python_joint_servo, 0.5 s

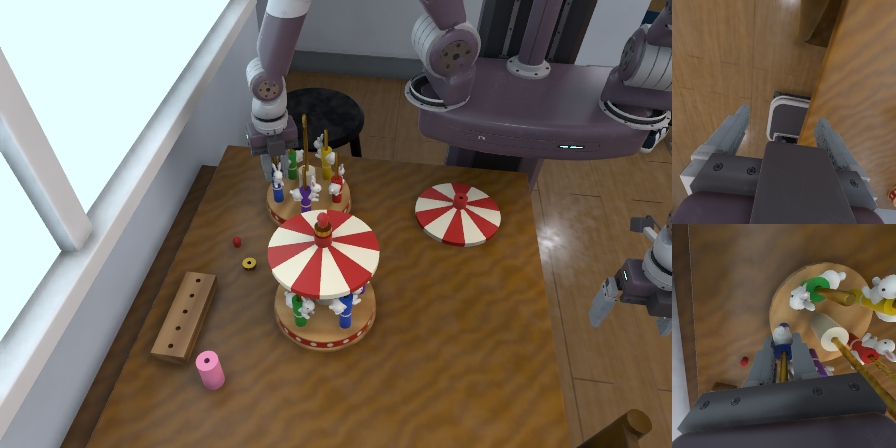R joints 68 21 35 102 -1 21 -96, 185 -506 107, 0 0 -100, -46 89 0, 24. L joints -6 30 27 90 0 33 6, 467 144 126, 0 0 -100, 0 -100 0, 94. Torso joints 706. Base. Camera 982 -248 829, -67 -11 -73, -16 99 0
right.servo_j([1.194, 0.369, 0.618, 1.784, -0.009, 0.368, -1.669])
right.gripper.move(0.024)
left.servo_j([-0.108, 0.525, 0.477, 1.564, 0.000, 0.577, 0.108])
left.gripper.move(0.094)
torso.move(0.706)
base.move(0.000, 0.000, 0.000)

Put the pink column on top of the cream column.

right.servo_j([1.193, 0.339, 0.602, 1.797, -0.010, 0.401, -1.666])
right.gripper.move(0.037)
left.servo_j([-0.107, 0.524, 0.477, 1.564, 0.000, 0.576, 0.107])
